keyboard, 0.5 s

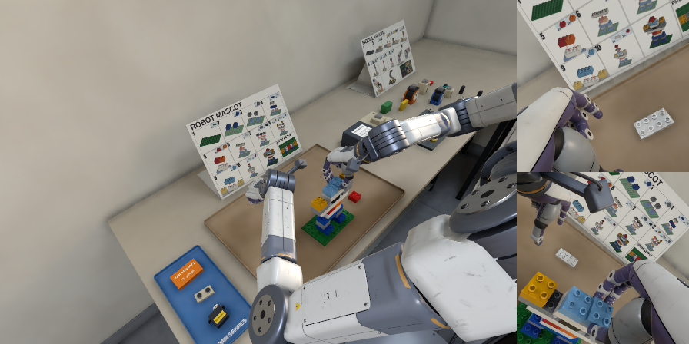R 182 596 583, 0 100 -1, -66 0 75, 26, tips 14 26 124, 24 67 125, 6 67 125, -10 43 56, -22 42 50. L -23 690 600, 13 98 12, 66 0 -75, 48, tips 16 -4 123, 15 -92 125, 6 -43 75, -10 -40 66, -21 -39 59. Base. Camera 784, -5 68 73, 100 8 0

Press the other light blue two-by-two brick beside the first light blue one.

R> a1 f1 w1 x15 L> x27 thumb 1 -13 -12 index 1 12 -13 middle 0 0 -1 little 0 -1 -1
